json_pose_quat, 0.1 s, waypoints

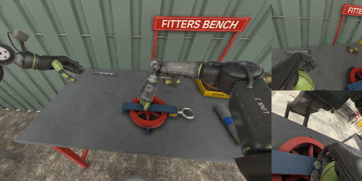R 450 -120 56, -1 2 -100, -81 58 2, 12, tips 18 28 106, 17 66 108, 6 44 66, -10 41 59, -22 41 53. L 535 211 239, -13 -66 -74, -98 20 -1, 61, tips 15 -9 125, 21 -85 126, 4 -85 125, -12 -85 122, -27 -87 109. Base. Head -7 42. Camera 107 -9 495, 74 -9 -67, -12 -99 0
{"right": {"position": [0.450, -0.120, 0.056], "rotation": [0.002, 0.456, -0.890, -0.010], "gripper": 0.012, "thumb": [0.018, 0.028, 0.106], "index": [0.017, 0.066, 0.108], "middle": [0.006, 0.044, 0.066], "ring": [-0.010, 0.041, 0.059], "little": [-0.022, 0.041, 0.053]}, "left": {"position": [0.535, 0.211, 0.239], "rotation": [0.276, 0.589, -0.723, 0.232], "gripper": 0.061, "thumb": [0.015, -0.009, 0.125], "index": [0.021, -0.085, 0.126], "middle": [0.004, -0.085, 0.125], "ring": [-0.012, -0.085, 0.122], "little": [-0.027, -0.087, 0.109]}, "base": [0.000, 0.000, 0.000], "head": [-0.123, 0.730]}

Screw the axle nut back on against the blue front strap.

{"right": {"position": [0.446, -0.119, 0.056], "rotation": [0.000, 0.790, -0.613, -0.007], "index": [0.017, 0.065, 0.107], "middle": [0.006, 0.044, 0.073], "ring": [-0.010, 0.040, 0.065], "little": [-0.021, 0.039, 0.057]}, "left": {"position": [0.534, 0.211, 0.240], "rotation": [0.274, 0.591, -0.723, 0.229], "index": [0.021, -0.084, 0.126], "little": [-0.027, -0.086, 0.109]}, "head": [-0.108, 0.737]}
